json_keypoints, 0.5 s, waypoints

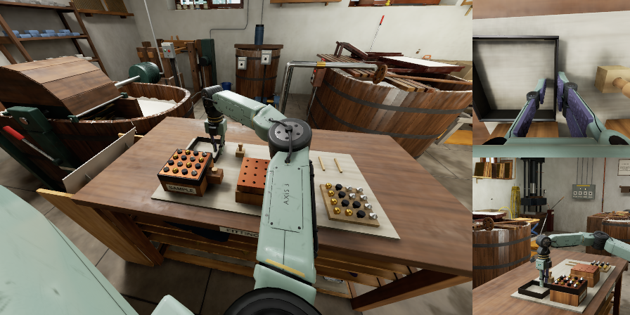R 705 421 39, 0 -1 -100, 29 -96 1, 19. Base. Camera 229 42 485, 66 39 -64, 51 -86 0
{"arm": {"points": [704.8, 421.8, 158.8, 699.6, 439.7, 38.6, 710.9, 402.7, 38.9]}, "base": [0.0, 0.0, 0.000]}

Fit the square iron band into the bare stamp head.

{"arm": {"points": [707.7, 414.0, 158.4, 702.0, 432.1, 38.4, 713.3, 395.8, 38.4]}, "base": [0.0, 0.5, 0.000]}
